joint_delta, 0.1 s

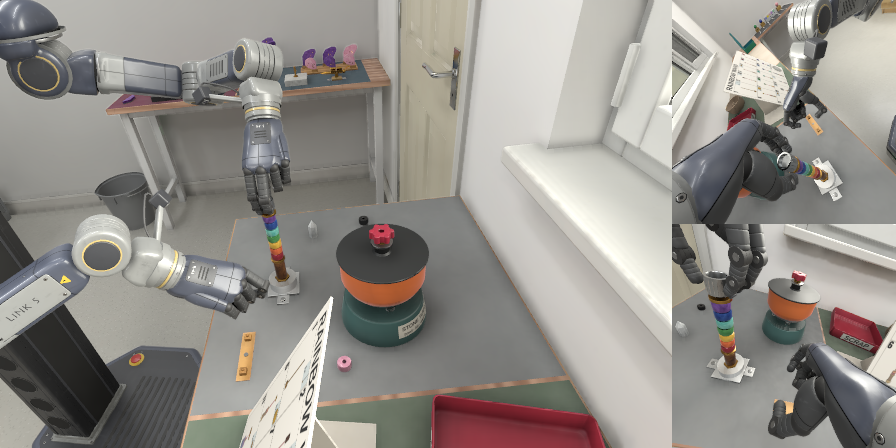R joints 50 34 -77 104 26 -67 46, 504 -78 93, 1 37 -93, 100 -1 1, 29, tips 16 17 107, 16 78 108, 6 44 74, -10 40 66, -22 39 60. L joints 27 74 -68 74 91 -77 -40, 540 46 210, 0 1 -100, -16 99 1, 30, tips 15 -24 125, 24 -69 126, 6 -69 126, -10 -43 56, -22 -42 51. Torso joints 549. Base. Camera 769 -540 585, -15 80 -58, 99 12 -8

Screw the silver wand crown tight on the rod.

Rt500500500i501501501m500500500r500500500l500500500 L541490466622349571823501t500501500i500500500m500499500r500502504l500501504 B500500500
